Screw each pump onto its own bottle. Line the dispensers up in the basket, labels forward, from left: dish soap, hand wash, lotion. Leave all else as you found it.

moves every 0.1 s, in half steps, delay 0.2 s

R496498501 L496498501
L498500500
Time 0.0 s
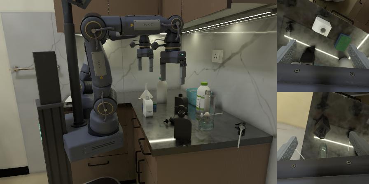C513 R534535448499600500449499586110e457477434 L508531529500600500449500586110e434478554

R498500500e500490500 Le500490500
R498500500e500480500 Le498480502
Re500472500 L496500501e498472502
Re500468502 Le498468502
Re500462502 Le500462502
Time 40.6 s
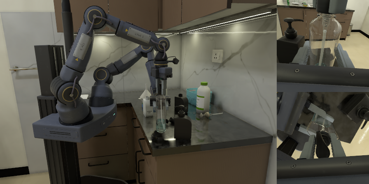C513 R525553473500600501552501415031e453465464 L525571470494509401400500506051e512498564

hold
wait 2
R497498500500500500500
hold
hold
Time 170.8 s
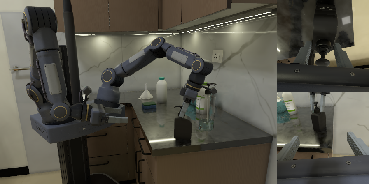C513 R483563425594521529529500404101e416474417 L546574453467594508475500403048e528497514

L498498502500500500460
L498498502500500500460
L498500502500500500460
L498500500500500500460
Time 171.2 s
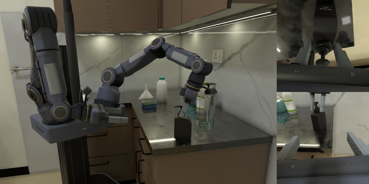C513 R483563425594521529529500404101e416474417 L546574453467594508475500403048e528497514

L498498500500500500467
hold
L498486502
L496464504
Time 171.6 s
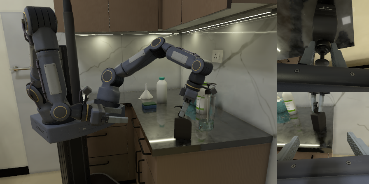C513 R483563425594521529529500404101e416474417 L546574453467594509475500403032e528497514

L474450518500484498500
L440452541500456498500
L425462569500436500500
L437466592500432502500
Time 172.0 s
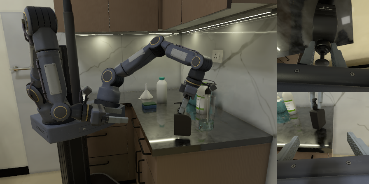C513 R483563425594521529529500404101e416474417 L543568456467594506483500401032e524489521

L464466603500426502500
L493466600502414502500
L515466592502406500500
L529466593502398500500
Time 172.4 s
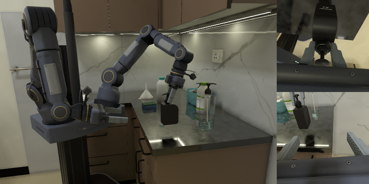C513 R483563425594521529529500404101e416474417 L532561474468594488534499406032e508473542

L539464600500396500500
L546462609500398500500
L552460613502400500500
L555460616502400500500
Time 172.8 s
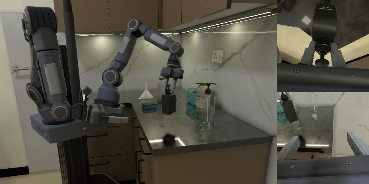C513 R483563425594521529529500404101e416474417 L539554494483594470588500452032e488464552

L558464614500400500500
L561468616500396500500
L560472614502402500500
L561476616502408500500
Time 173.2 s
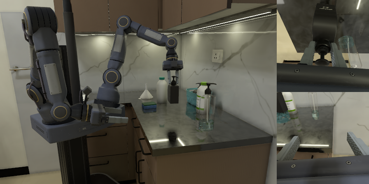C513 R483563425594521529529500404101e416474417 L550547515504594466599501514032e478461553

L565480617500416498500
L568486615500424498500
L571490617502426500500
L572496613500426500500
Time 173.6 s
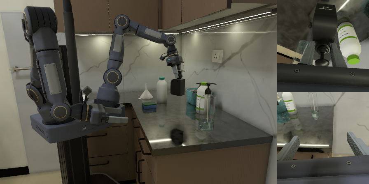C513 R483563425594521529529500404101e416474417 L565542541526594478564500577032e477461553

L572500613500424498500
L574502613500422498500
L569502603502426500500
L556502586502438500500e561532514
